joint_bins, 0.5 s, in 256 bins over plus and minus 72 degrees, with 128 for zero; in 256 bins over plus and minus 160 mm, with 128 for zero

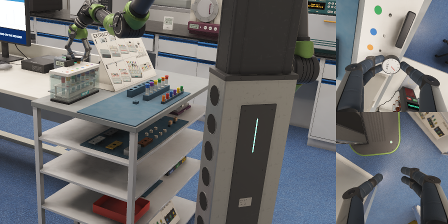R joints 1 -26 85 -1 -99 -1, 151 -223 713, 0 0 -100, 100 0 0, 39, tips 0 -29 145, 12 28 147, -12 28 147. L joints 15 39 61 -29 -73 -131, 702 439 1028, 0 0 -100, 47 88 0, 33, tips 0 25 145, 12 -25 147, -12 -25 146. Torso joints 758. Base. Camera -1176 649 1435, 89 -32 -33, -31 -95 7

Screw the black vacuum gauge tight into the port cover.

128 128 128 128 128 128 80 128 128 128 128 128 128 128 128 128 133 125 134 159 138 77 36 128 128 128 128 128 128 128 128 128 128 128 128 128
